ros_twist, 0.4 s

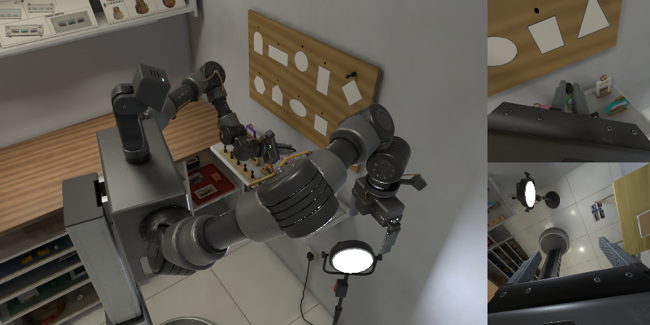R 501 -383 519, 0 0 -100, 0 -100 0, 110. L 631 248 268, 94 3 -33, -14 -87 -47, 13. Base. Camera 31 -828 1209, 27 72 -63, 93 -37 -3

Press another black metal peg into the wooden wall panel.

right_twist: {linear: {x: 0.000, y: 0.000, z: 0.000}, angular: {x: 0.00, y: 0.00, z: 0.00}}
right_gripper: {position: 0.110}
left_twist: {linear: {x: 0.044, y: 0.015, z: 0.067}, angular: {x: 0.09, y: -0.37, z: 0.00}}
left_gripper: {position: 0.000}
cmd_vel: {linear: {x: 0.000, y: 0.000}, angular: {z: 0.000}}
